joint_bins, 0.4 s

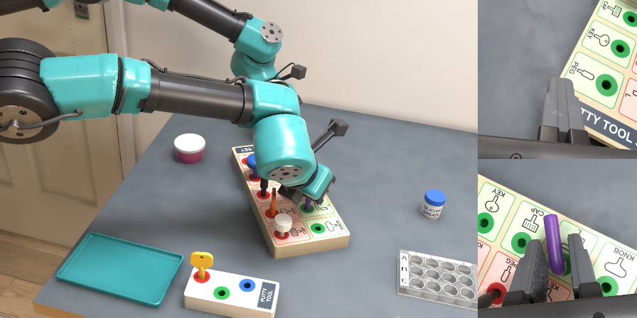R joints -10 75 36 9 45 130, 910 -38 70, 39 48 -79, 78 -63 0, 23. L joints 3 67 47 42 43 91, 888 169 52, 48 -66 -58, -81 -59 0, 0. Camera 763 -773 673, 1 80 -59, 100 1 4

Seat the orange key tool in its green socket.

125 111 144 123 135 129 95 128 128 128 128 128 128 0
